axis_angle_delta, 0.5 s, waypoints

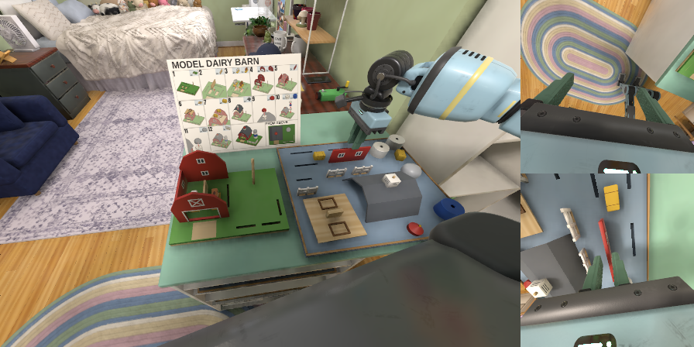R 531 -437 97, 0 1 -100, 99 -17 -1, 18. L 403 397 205, 0 0 -100, 0 -100 0, 110. Base. Head -18 50. Camera 197 -24 478, 61 -20 -77, -31 -95 0

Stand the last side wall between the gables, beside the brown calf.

right position: 0.0 -0.6 -0.2; rotation: -0.79 -0.55 -0.27 0.2
left position: 0.0 0.0 0.0
base: 0.0 -0.1 0.0
